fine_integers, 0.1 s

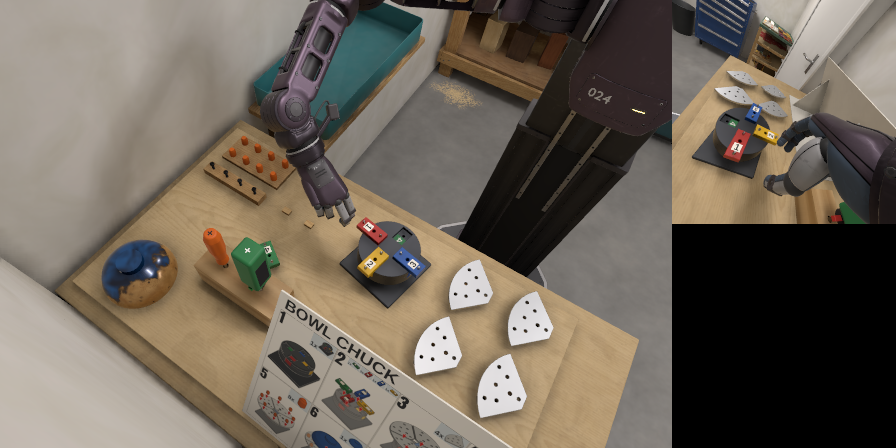R 454 -323 189, -11 9 -99, 42 91 3, 40, tips 13 13 105, 20 65 105, 6 65 105, -8 34 55, -18 33 50. Base. Camera 820 -94 854, -43 -27 -86, -56 83 2
45356,-32329,18909,-6386,-29461,-925,3955,1257,1310,10462,2033,6507,10546,578,6545,10532,-837,3385,5546,-1807,3316,4965,0,0,0

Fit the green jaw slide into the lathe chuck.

45876,-33361,19042,-8413,-28905,-1144,3975,1249,1334,10461,2030,6518,10545,575,6551,10528,-840,3395,5538,-1746,3316,4914,1,1,0
